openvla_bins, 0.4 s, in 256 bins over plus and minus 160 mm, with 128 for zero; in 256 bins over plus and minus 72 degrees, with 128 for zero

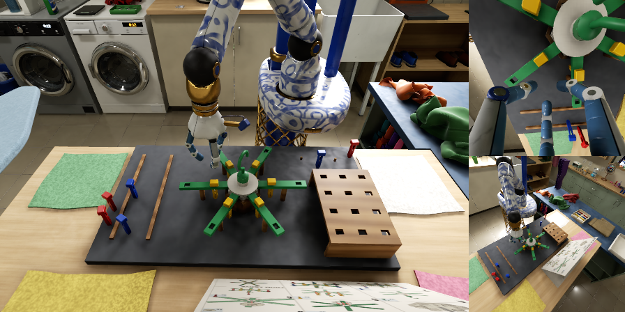R -65 2 714, 1 73 69, -61 54 -57, 36, tips 0 -26 146, 23 13 147, -22 13 147. Base. Camera 614, -1 -73 -69

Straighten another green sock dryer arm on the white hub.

143 113 153 128 154 152 65 128 128 128 128 128 128 128 128 128 128 128 128
